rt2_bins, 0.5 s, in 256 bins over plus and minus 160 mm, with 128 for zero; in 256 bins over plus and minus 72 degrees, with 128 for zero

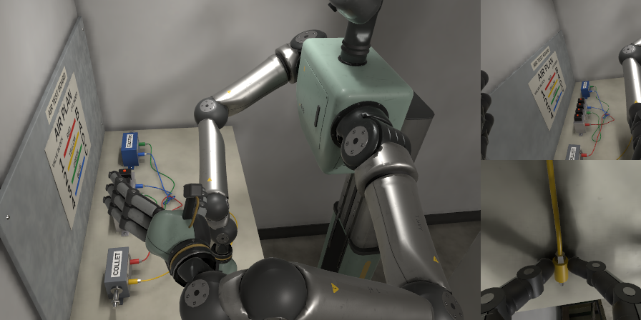R 387 203 899, 6 26 -96, -98 21 -1, 11, tips 0 -15 145, 23 103 129, 0 14 147, -23 102 129. L 510 359 1484, 28 -96 -10, -91 -23 -34, 126, tips 0 76 145, 23 -74 147, 0 -74 147, -23 -74 147. Base. Camera 472 839 1939, -15 -76 -63, -99 15 5

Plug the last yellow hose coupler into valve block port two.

0 128 128 128 128 128 128 255 128 137 123 128 120 134 128 113 120 128 121 134 128 128 128 128 128 128 0 128 128 128 128 128 128 128 128 128 128 128 128 128 128 128
